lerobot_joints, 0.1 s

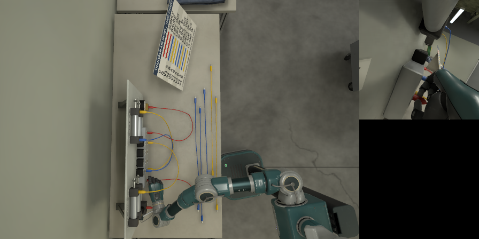R joints 86 6 -127 47 -121 104 -33, 679 -231 79, 22 -52 -82, -16 -85 50, 0, tips 18 34 107, 19 54 109, 6 45 63, -10 42 56, -21 38 54. Torso joints 724. Camera 467 -436 1320, -1 -7 -100, -98 18 0
{"j1.pos": 85.7, "j2.pos": 6.3, "j3.pos": -127.5, "j4.pos": 47.1, "j5.pos": -121.1, "j6.pos": 103.6, "j7.pos": -32.9, "grip.pos": 0, "thumb_x.pos": 18.3, "thumb_y.pos": 34.1, "thumb_z.pos": 107.0, "index_x.pos": 18.5, "index_y.pos": 54.4, "index_z.pos": 109.3, "middle_x.pos": 6.3, "middle_y.pos": 44.7, "middle_z.pos": 63.0, "ring_x.pos": -10.3, "ring_y.pos": 42.2, "ring_z.pos": 56.2, "little_x.pos": -20.6, "little_y.pos": 38.3, "little_z.pos": 53.5, "t1.pos": 723.6}

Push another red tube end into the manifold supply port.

{"j1.pos": 84.6, "j2.pos": 5.7, "j3.pos": -125.9, "j4.pos": 44.1, "j5.pos": -123.0, "j6.pos": 103.0, "j7.pos": -34.9, "grip.pos": 0, "thumb_x.pos": 20.6, "thumb_y.pos": 55.8, "thumb_z.pos": 92.6, "index_x.pos": 24.7, "index_y.pos": 30.9, "index_z.pos": 90.6, "middle_x.pos": 6.3, "middle_y.pos": 44.7, "middle_z.pos": 62.9, "ring_x.pos": -10.6, "ring_y.pos": 42.5, "ring_z.pos": 55.5, "little_x.pos": -19.7, "little_y.pos": 38.2, "little_z.pos": 54.0, "t1.pos": 722.1}
